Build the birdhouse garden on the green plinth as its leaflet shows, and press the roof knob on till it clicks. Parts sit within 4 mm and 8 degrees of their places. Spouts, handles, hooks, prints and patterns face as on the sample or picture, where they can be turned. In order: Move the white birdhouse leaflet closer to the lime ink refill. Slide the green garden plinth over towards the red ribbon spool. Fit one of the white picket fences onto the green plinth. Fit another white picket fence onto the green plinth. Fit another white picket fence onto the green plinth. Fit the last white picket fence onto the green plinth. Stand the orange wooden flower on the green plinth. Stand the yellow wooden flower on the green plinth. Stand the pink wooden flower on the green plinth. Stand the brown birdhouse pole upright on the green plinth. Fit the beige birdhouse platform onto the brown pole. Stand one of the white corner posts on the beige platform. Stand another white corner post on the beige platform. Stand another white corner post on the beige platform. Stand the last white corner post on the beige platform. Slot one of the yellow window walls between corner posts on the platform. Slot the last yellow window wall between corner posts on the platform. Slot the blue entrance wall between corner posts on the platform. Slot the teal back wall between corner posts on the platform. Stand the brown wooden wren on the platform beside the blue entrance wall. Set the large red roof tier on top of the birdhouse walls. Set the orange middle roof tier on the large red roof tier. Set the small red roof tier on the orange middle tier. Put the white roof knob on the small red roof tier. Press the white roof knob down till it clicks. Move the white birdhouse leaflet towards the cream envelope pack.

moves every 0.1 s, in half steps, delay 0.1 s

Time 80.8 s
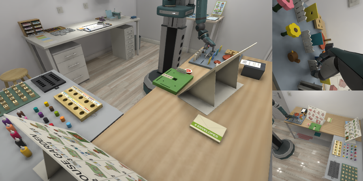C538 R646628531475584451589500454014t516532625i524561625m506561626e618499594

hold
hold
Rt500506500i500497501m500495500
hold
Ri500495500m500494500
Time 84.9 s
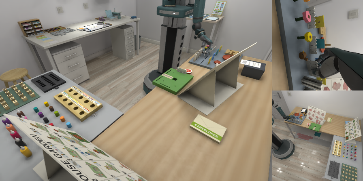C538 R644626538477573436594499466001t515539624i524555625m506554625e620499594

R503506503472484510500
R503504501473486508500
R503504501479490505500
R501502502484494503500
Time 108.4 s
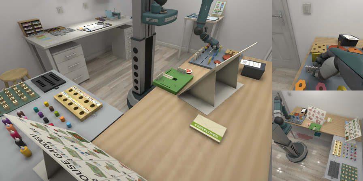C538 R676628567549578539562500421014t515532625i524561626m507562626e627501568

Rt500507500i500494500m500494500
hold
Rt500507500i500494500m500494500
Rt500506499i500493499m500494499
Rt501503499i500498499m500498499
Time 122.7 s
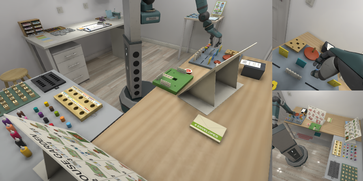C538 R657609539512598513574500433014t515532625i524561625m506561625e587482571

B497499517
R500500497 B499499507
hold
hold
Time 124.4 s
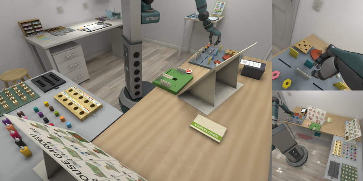C538 R658609544512598513577500436014t515532625i524561625m506561625e587482573

E348494
E367494
E393495
E424497
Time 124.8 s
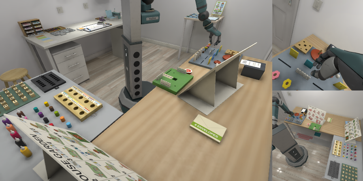C538 R658609544512598513577500436014t515532625i524561625m506561625e587482573

hold
hold
hold
hold
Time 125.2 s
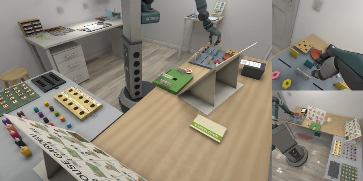C538 R658609544512598513577500436014t515532625i524561625m506561625e587482573

hold
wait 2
R500514497
R499530492500502500500
R499544489
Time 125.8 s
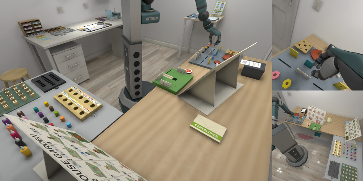C538 R658611544512598513577500436014t515532625i524561625m506561625e588484572

R500546487500502500500
R499538492
R499524494
R498514499
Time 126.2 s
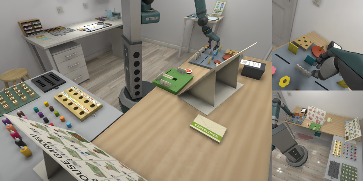C538 R658619542512598513576500435014t515532625i524561625m506561625e591491570

R498508499
hold
hold
hold
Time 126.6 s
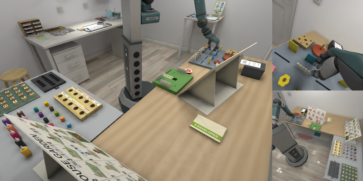C538 R658621542512598513576500435014t515532625i524561625m506561625e592491569

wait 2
R503502512
R506508522501498498500
R504520521
R503528515500498500500
R502528507
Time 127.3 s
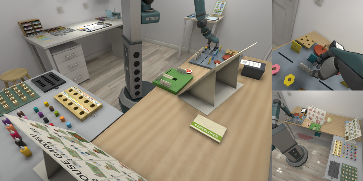C538 R658624545512598514577500436014t515532625i524561625m506561625e594494570

R502524504
hold
R500504500
hold
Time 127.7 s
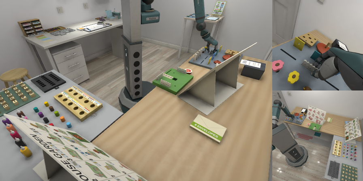C538 R659628546512598514577500436014t515532625i524561625m506561625e595497570

hold
hold
Rt500507499i500495500m500496500
hold
Ri500495500m500496501
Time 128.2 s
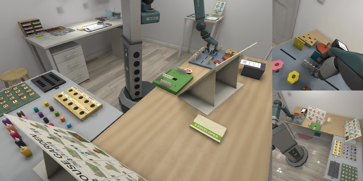C538 R659628546512598514577500436009t515535624i524559626m506560625e595497570

Rt500504500i500495500m500496500
Ri500495500m500495500
Rt500498501i500499500m500494500
Rt500501500i499498499m500497500
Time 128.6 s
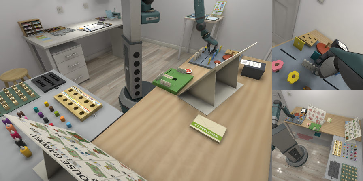C538 R659628546512598514577499436002t515538625i524554626m506555626e595497570

Rt500506498i499497499m500500499
Rt501509497i499496498m500500498
Ri499496499m500499499
Rm500497499
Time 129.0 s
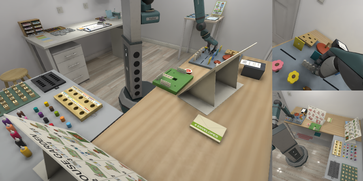C538 R659628546512598514577500436000t515539624i524554626m506555625e595497570

Ri499495499
hold
hold
R500486500
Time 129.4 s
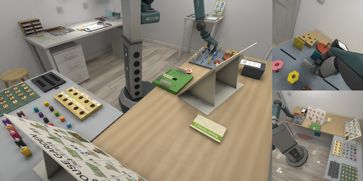C538 R659628546512598514577500436000t515539624i524553626m507554625e595497570

R500474500
R500472500
R500478500
R500486500
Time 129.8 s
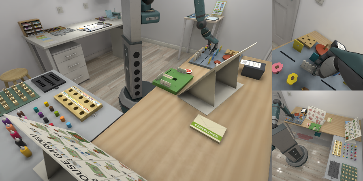C538 R659623546512598514577499436000t515539624i524553626m507554625e593493571

R502492501
hold
hold
hold
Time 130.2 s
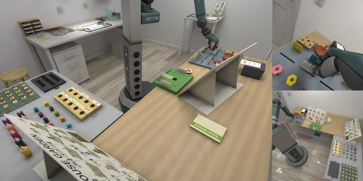C538 R659622546512598514577500436000t515539624i524553626m507554625e593492571

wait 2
R492484494500502500500
R481468485500504500500
R461460469500510500500
R440462453500516500500
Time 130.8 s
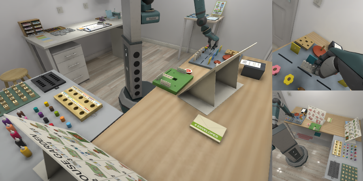C538 R655616543513598514575499433000t515539624i524553626m507554625e589487570

R426464442501520498500
R418468436501522498500
R413472432502522501500
R410476430502524501500
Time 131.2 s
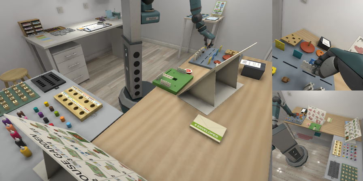C538 R638610530516598512563500423000t515539624i524553626m507554625e579479565

R410480430500524500500
R409486431500526500500
R409492431500526500500
R409498431500526500500
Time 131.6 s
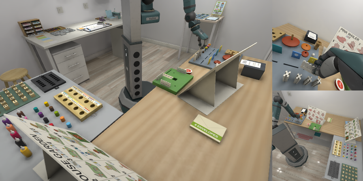C538 R620606516519598510548500412000t515539624i524553626m507554625e569474558

R414506435500524500500
R425514446500522500500
R451532465500514500500
R475550483
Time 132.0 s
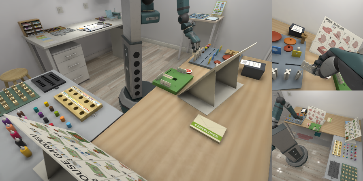C538 R605610505521598508534500406000t515539624i524553626m507554625e563476551

R492558494
R497558498
R498552499
R498544499
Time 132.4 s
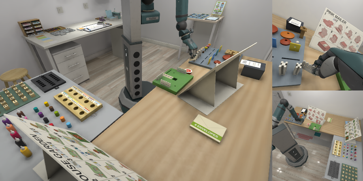C538 R604622504520598507534500406000t515539624i524553626m507554625e567486545

R501530498499496502500
R502514497496492505500
R505504497494484511500
R508502493492478514500t501506499
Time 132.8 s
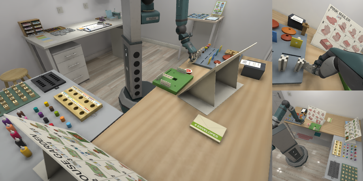C538 R605626504516599506540499408000t515539624i524553626m507555626e568489544

R510500490489474517500
R510500490490470520500
R510500490488468519500
R511500493488468519500
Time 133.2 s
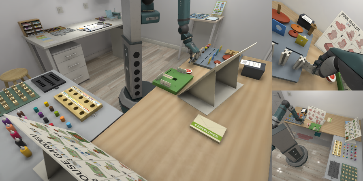C538 R606626501502600500558499419000t515538625i524552626m507555626e569490544

R511502493486468517500
R513500493485468516500
R512500494483470515500
R512500494482470514500
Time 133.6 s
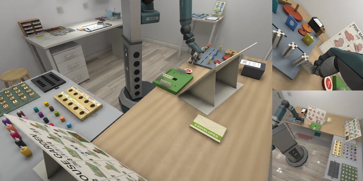C538 R609626500491599488576499435000t515538625i524552626m507555626e571490545

R511502496482470514500
R512502497480470512500
R512502497479470511500
R511502499479472511500
